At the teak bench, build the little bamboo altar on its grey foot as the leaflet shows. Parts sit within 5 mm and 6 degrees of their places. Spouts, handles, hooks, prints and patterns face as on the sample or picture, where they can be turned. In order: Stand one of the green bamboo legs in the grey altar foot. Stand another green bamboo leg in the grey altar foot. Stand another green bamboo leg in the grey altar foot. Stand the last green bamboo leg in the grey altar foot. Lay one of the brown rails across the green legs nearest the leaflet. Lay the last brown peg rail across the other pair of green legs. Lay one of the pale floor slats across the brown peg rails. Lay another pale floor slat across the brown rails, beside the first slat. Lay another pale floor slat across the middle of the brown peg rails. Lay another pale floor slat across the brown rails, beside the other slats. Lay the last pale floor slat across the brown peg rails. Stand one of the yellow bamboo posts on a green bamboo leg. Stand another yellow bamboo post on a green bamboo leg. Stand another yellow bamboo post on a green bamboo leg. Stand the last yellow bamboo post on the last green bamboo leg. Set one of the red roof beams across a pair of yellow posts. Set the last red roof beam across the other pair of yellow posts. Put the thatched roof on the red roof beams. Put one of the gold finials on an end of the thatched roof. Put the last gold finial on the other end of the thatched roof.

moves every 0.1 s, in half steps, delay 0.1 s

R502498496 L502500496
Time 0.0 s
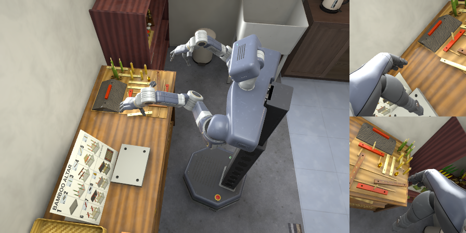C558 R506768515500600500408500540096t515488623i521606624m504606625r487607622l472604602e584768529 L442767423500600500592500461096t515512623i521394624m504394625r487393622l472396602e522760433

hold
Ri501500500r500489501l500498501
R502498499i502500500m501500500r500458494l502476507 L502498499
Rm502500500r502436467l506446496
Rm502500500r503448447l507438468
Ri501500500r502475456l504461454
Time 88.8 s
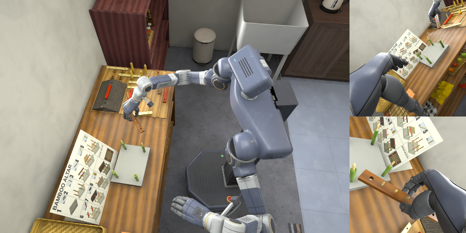C558 R435792426500600500414500449018t515530624i524563625m506564625r490543556l478542551e510774487 L511744293480597514580524445096t515512623i521394624m504394625r487393622l472396602e585761279

R471484406498540501500e443464425
R469488404500538500500e446464411
R468494400500538500500e454464399
R466498397498538501500e462460390
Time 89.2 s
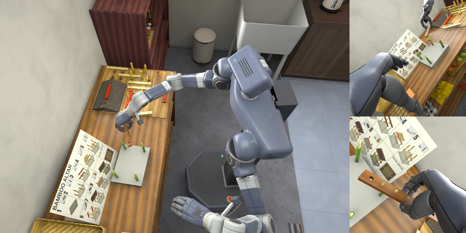C558 R427789406500600500403500476018t515530624i524563625m506564625r490543556l478542551e497766471 L511744292480597514580524445096t515512623i521394624m504394625r487393622l472396602e585761279

R467508399498538501500e474460382
R468520403498536501500e485460377
R474536422501530502500
R482546446501522502500
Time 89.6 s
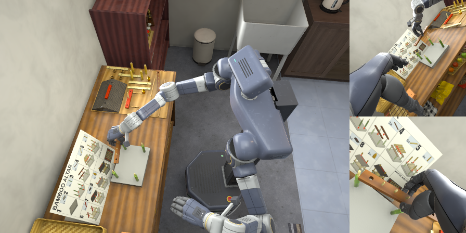C558 R419791383500600500400500504018t515530624i524563625m506564625r490543556l478542551e490757446 L511744292480597514580524445096t515512623i521394624m504394625r487393622l472396602e585761279

R492538475498514501500
R498524494
hold
hold
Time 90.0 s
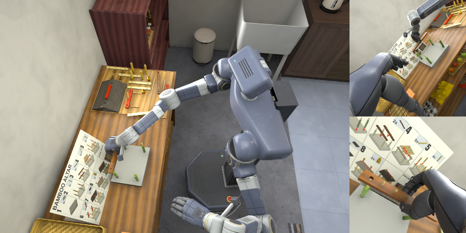C558 R416799375500600500401500515018t515530624i524563625m506564625r490543556l478542551e491756434 L511744292480597514580524445096t515512623i521394624m504394625r487393622l472396602e585761279

R503500503
hold
hold
R503500503498502501500
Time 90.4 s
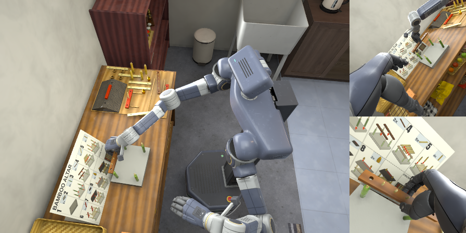C558 R416799375500600500401500515018t515530624i524563625m506564625r490543556l478542551e491756434 L511744292480597514580524445096t515512623i521394624m504394625r487393622l472396602e585761279

R504504505
R505508506496500501500
R504512505496500501500
R504514505
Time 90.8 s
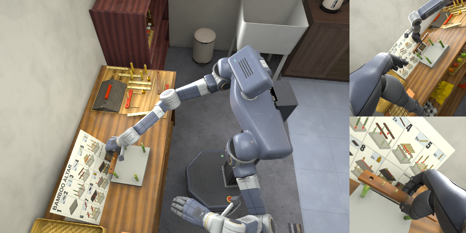C558 R416800376499600498401499516018t515530624i524563625m506564625r490543556l478542551e492758435 L511744292480597514580524445096t515512623i521394624m504394625r487393622l472396602e585761279

R504514502498502501500
R504514502
R505514503
R505516503
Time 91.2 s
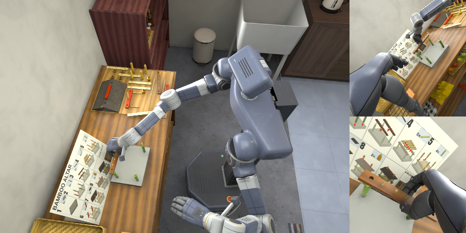C558 R416804376498600497401499517018t515530624i524563625m506564625r490543556l478542551e492760436 L511744292480597514580524445096t515512623i521394624m504394625r487393622l472396602e585761279

R504516505
R505510503
R504508505500502500500
hold
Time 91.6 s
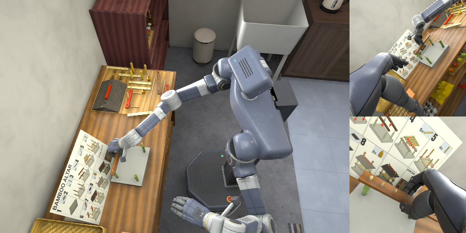C558 R417807376498600497401499517018t515530624i524563625m506563625r490543556l478542551e493761436 L511744292480597514580524445096t515512623i521394624m504394625r487393622l472396602e585761279

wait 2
Rt501513496i498493498m500494498
Rt499500500i500499500m500499500
Rt500499500i500502500m500501500
Rt500498500i501503500m500503500
Rt500497500i500504500m500504500
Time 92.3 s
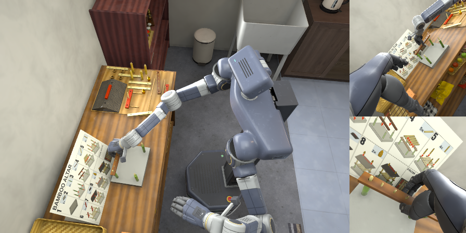C558 R417807376498600497402499518021t515528624i524564626m506564625r490543556l478542551e493761436 L511744292480597514580524445096t515512623i521394624m504394625r487393622l472396602e585761279

Rt500497500m500504500
Ri500503500m500501500
Ri500502500m500501500r500497503l500500503
R503496503r500498506l500499504
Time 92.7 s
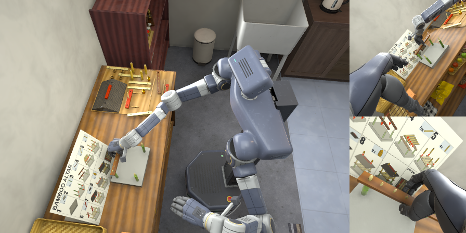C558 R417808376498600497402499518028t515525624i524568626m506569625r490543556l478542551e493761436 L511744292480597514580524445096t515512623i521394624m504394625r487393622l472396602e585761279

R502490509500498500500i499500500r500499505l501498506
R501484513502498499500r500500503
R497480518503498497500r500500502l500500502
R493480519504498499500r500500502l500500502
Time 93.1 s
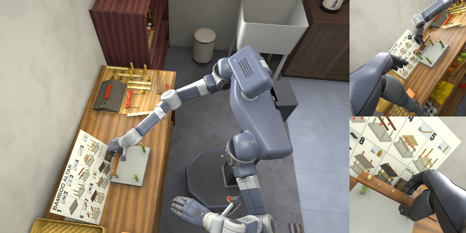C558 R417806377498600498401499517029t515525624i524569626m506569625r490541561l479540557e493761437 L511744292480597514580524445096t515512623i521394624m504394625r487393622l472396602e585761279

R483484517504500499500r500500502
R481490511502500499500r500500502l501499502
R484496506r500500502
R490500504r500500502
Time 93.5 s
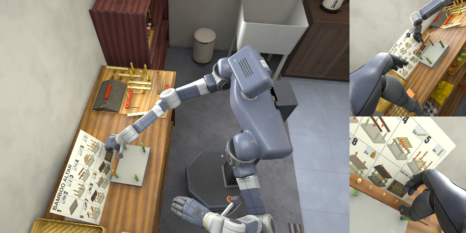C558 R414803380500600500401500516029t515525624i523569626m506569625r490540564l479540559e492758437 L511744292480597514580524445096t515512623i521394624m504394625r487393622l472396602e585761279

R497502503
R501506502
R503512503
R503518503
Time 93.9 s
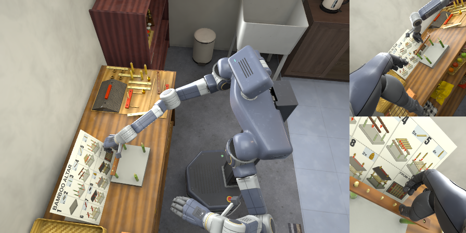C558 R412804381500600500401500516029t515525624i523569626m506569625r490540566l479539559e492758436 L511744292480597514580524445096t515512623i521394624m504394625r487393622l472396602e585761279

R504526505
R502532506
R502538506t501498501
R502534506
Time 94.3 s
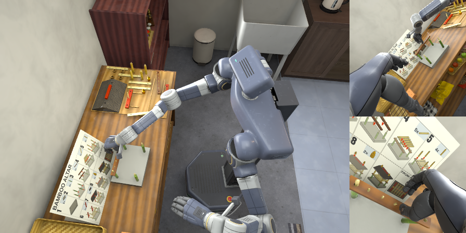C558 R412806380500600500401500516028t514526624i523569626m506569625r490540566l479539559e492759435 L512744292480597514580524445096t515512623i521394624m504394625r487393622l472396602e585761279

R501528504t501497501
R502528506t501497501
hold
Rt501496502
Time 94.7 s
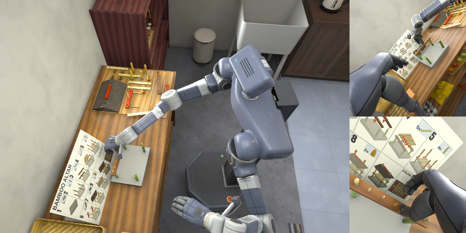C558 R412808380500600499401500516028t514526624i523569626m506569625r490540566l479539559e492759435 L512744293480597514580524445096t515512623i521394624m504394625r487393622l472396602e585761279

hold
Rt502496502
R502520506t502495501
R502506506t502495501
R502494506e495494507
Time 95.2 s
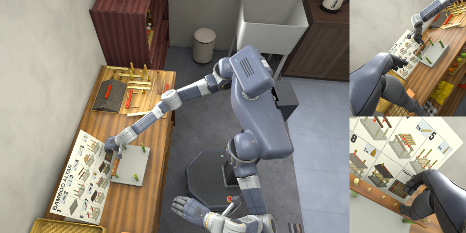C558 R412808381501600499401501516029t515525624i523569626m506569625r490540566l479539559e492759435 L511744292480597514580524445096t515512623i521394624m504394625r487393622l472396602e585761279

R503486503
R505462503t500498500
R507432505t499502499
R512430529t499503499
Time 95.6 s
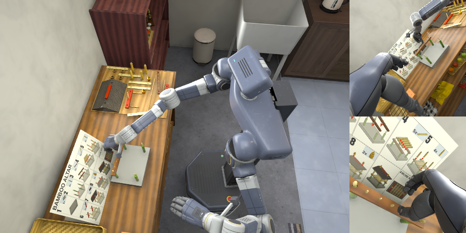C558 R412802381500600500401500516033t516521625i523569626m506569625r490540566l479539559e491758436 L511744292480597514580524445096t515512623i521394624m504394625r487393622l472396602e585761279

R522454568500498500500
R530480598500496500500t500502500
R535494610500496500500t500501500e513538606
R538502610502496499500e523536602
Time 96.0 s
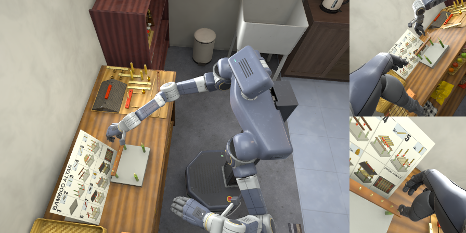C558 R418793396499600500401499514030t515524624i523569626m506569625r490540566l479539559e491760450 L511744292480597514580524445096t515512623i521394624m504394625r487393622l472396602e585761279

R538506607500496497500e532538594
R538506607499496498500e541538589
R538508607500496500500e548536585
R537510606502494499500e553534579
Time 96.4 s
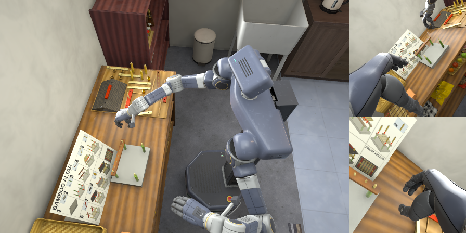C558 R426795419499600500401499512029t515525624i523569626m506569625r490540566l479539559e499769472 L511744292480597514580524445096t515512623i521394624m504394625r487393622l472396602e585761279

R537512606500494497500e559532571
R535512607499496498500e565530565
R535512607500496500500e571528560
R537514606500494500500e573528553
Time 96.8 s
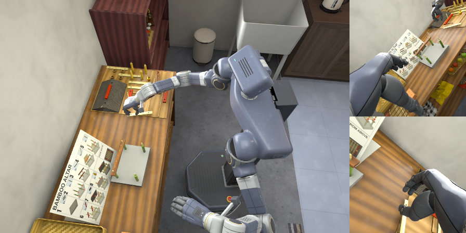C558 R435797441500600500400500508029t515525624i523569626m506569625r490540566l479539559e513776488 L511744293480597514580524445096t515512623i521394624m504394625r487393622l472396602e585761279

R537516606500494500500e575524546
R536516604502496499500
R536516604502496499500
R536520604500496500500
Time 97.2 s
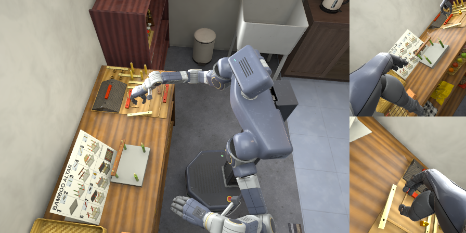C558 R443801464500600500400500504029t515525624i523569626m506569625r490540566l479539559e530782497 L511744293480597514580524445096t515512623i521394624m504394625r487393622l472396602e585761279

R536520604500496500500e572514522
R536520604500494500500e567508519
R536522604500494500500e562506513
R536526604500496500500e555506508
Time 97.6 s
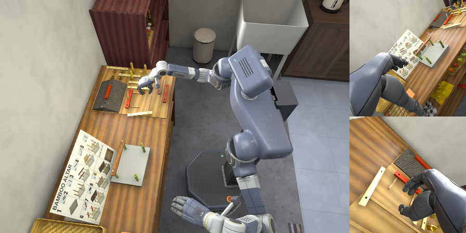C558 R452805486499600500400499500029t515525624i523569626m506569625r490540566l479539559e546786501 L511744293480597514580524445096t515512623i521394624m504394625r487393622l472396602e585761279

R536528604502496499500e548502506
R534530603500496500500e541500507
R534532600500496500500
R534536600500496500500
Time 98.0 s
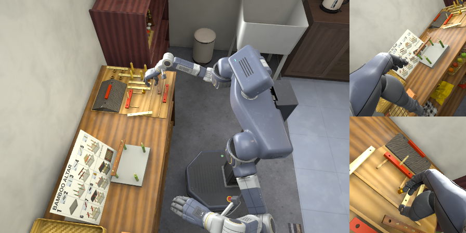C558 R460812508500600500400500497029t515525624i523569626m506569625r490540566l479539559e557786502 L511744293480597514580524445096t515512623i521394624m504394625r487393622l472396602e585761279

R535542597500496500500
R530550583
R521554561503498500500
R515546538503498500500
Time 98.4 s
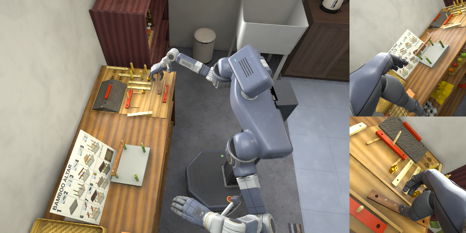C558 R467822527500600499400500495029t515525624i523569626m506569625r490540566l479539559e562786502 L511744293480597514580524445096t515512623i521394624m504394625r487393622l472396602e585761278

R506528516500498500500e503498500
R503514503
hold
hold
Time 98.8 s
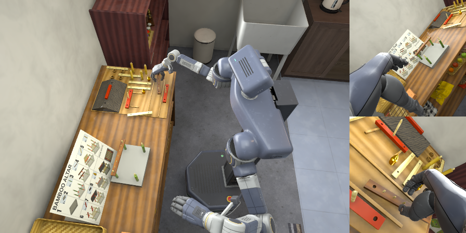C558 R468828531500600500400500493029t515525624i523569626m506569625r490540566l479539559e562787502 L511744293480597514580524445096t515512623i521394624m504394625r487393622l472396602e585761279

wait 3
R502498499
hold
R502498499
hold
hold
R503504500
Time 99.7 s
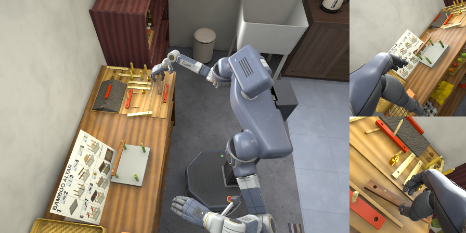C558 R468827530500600500400500494029t515525624i523569626m506569625r490540566l479539559e563787502 L511744293480597514580524445096t515512623i521394624m504394625r487393622l472396602e585761279

R501512502
R501524502
R500532500
R503534500
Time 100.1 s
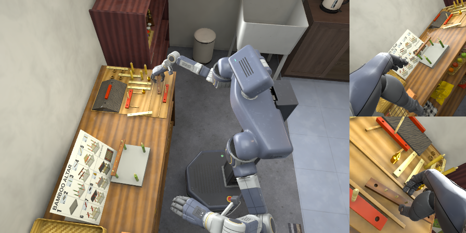C558 R468831531500600500400500494029t515525624i523569626m506569625r490540566l479539559e562787501 L511744293480597514580524445096t515512623i521394624m504394625r487393622l472396602e585761279

R503528500
R503520500
R501512502t500504500i500495500m500496500
Rt500505500i500494500
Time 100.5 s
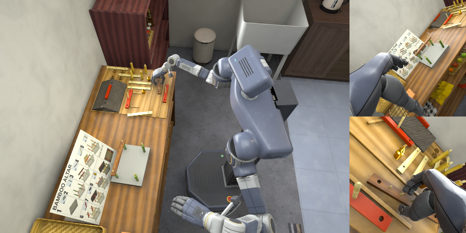C558 R468837531500600500400500493029t515525624i523569626m506569625r490540566l479539559e562789499 L511744293480597514580524445096t515512623i521394624m504394625r487393622l472396602e585761279

R500502500i500494500m500496500
Rt500505500i500494499m500496500
Rt499500500i500499500m500496501
R503502500t500501499i500498499m499500500
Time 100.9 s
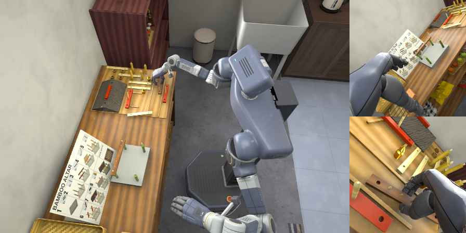C558 R468837531500600500400500494021t515528625i524563626m506564625r490540566l479539559e562789499 L511744293480597514580524445096t515512623i521394624m504394625r487393622l472396602e585761279

Rt501511497i499494498m500496498r500500499l500500499
Rt502522493i498489496m499492495r500500497l500500497
Rt503529490i498486496m500488495
R502498499i498486495r500500497
R500490500t503527490r500500497l501501498
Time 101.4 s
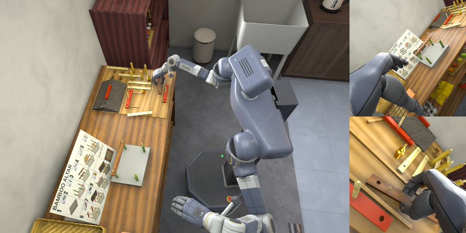C558 R468837531500600500400500494019t515529624i523563625m506563624r490540563l479539557e562789499 L511744293480597514580524445096t515512623i521394624m504394625r487393622l472396602e585761279

R502476499l501501498
R500448484r500500497l501501498
R498426464501502502500m499488495r500500497l500500498e511492509
R496426437500504500500
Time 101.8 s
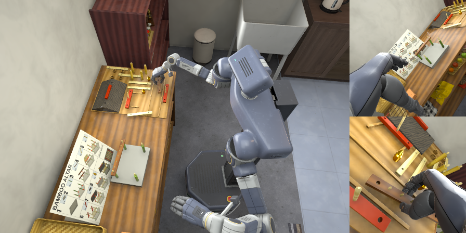C558 R468832529500600500400500494018t515530624i524563625m507563625r490540560l479540555e562789500 L511744293480597514580524445096t515512623i521394624m504394625r487393622l472396602e585761279

R494436415r500501498l500500498
R491446402500504500500
R491452399500504500500
R491458396500504500500r499501499l500501499e483506493
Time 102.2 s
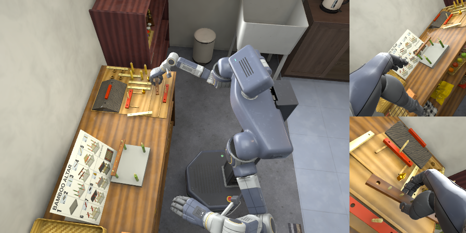C558 R465818512500600501400500496018t515530624i524563625m507563625r491541558l479540553e563790498 L511744293480597514580524445096t515512623i521394624m504394625r487393622l472396602e585761279

R493460395500504500500e478502496
R493462395499504498500e469502495
R490466394499504498500r500501499l500501499e458500494
R489468393500504500500e451500495
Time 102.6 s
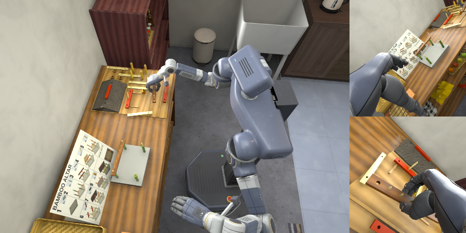C558 R463809490500600501400500499018t515530624i524563625m507563625r490542557l478541552e558791497 L511744293480597514580524445096t515512623i521394624m504394625r487393622l472396602e585761279

R490470392498504501500e444496493
R491472393498506501500e435492490
R491472393500506500500e426486488
R491472393500504500500e418482482
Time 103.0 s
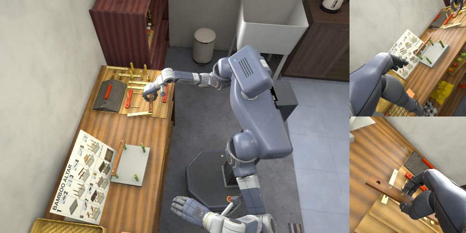C558 R459803466500600501400500503018t515530624i524563625m507563625r490542556l478542551e546790496 L511744293480597514580524445096t515512623i521394624m504394625r487393622l472396602e585761279

R490474392499504498500e413480473
R490476392499506498500e410478464
R490478392500506500500e411474453
R492480390498504501500e416472443
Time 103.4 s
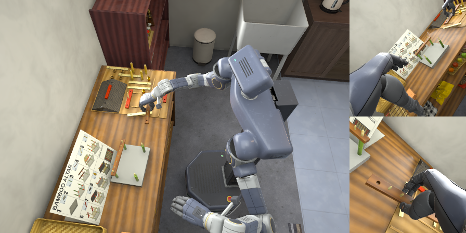C558 R456797442500600501400500507018t515530624i524563625m507563625r490542556l478542551e527786491 L511744293480597514580524445096t515512623i521394624m504394625r487393622l472396602e585761279

R492482390498504501500e421472434
R492484390500504500500e426470424
R492484390500504500500e433466418
R492486390498504501500e443466414
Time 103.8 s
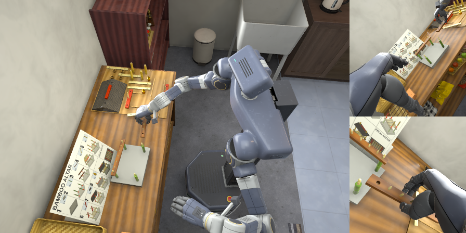C558 R452793418500600501401500511018t515530624i524563625m507563625r490542556l478542551e509780477 L511744292480597514580524445096t515512623i521394624m504394625r487393622l472396602e585761279

R492488390498504501500e452466409
R492492390500504500500e462466405
R492496390500504500500e471466403
R490504392498504501500e482468404
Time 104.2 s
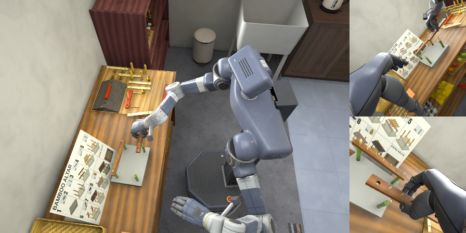C558 R449791394501600501401501514018t515530624i524563625m507563625r490542556l478542551e498772458 L511744292480597514580524445096t515512623i521394624m504394625r487393622l472396602e585761279

R491512396e492472409
R493524413498502501500e501480425
R494534439
R498530470
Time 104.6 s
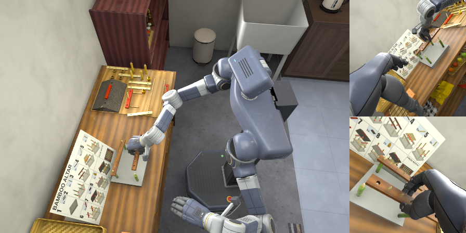C558 R446794371501600501401501517018t515530624i524563625m507563625r490542556l478542551e495766439 L511744292480597514580524445096t515512623i521394624m504394625r487393622l472396602e585761279

R502520493
hold
R501502504t504526490m499487494r500501500
hold
